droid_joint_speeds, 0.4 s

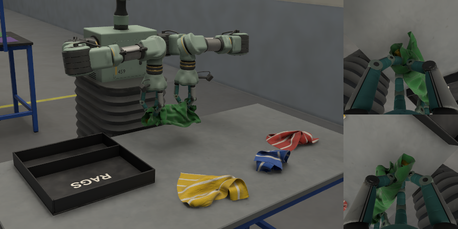R joints 98 27 -86 118 -118 114 54, 406 -76 148, 0 1 -100, -100 0 0, 0, tips 0 -12 145, 8 2 143, -2 2 144. L joints 98 27 -87 119 -117 113 55, 401 77 147, 0 0 -100, 100 0 0, 2, tips 0 12 144, 11 2 143, 1 -5 142. Torso joints 344. Base. Camera 1580 -873 655, -75 56 -34, 59 81 4

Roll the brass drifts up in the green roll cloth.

[0.00, 0.00, 0.00, 0.01, 0.00, 0.00, 0.01, 0.86, 0.000, 0.000, 0.000, 0.000, 0.000, 0.000, 0.000, 0.000, 0.000, 0.00, 0.00, 0.00, 0.01, 0.00, 0.00, 0.00, 0.89, 0.000, 0.000, 0.000, 0.000, 0.000, 0.000, 0.000, 0.000, 0.000, 0.000, 0.000, 0.000, 0.000]
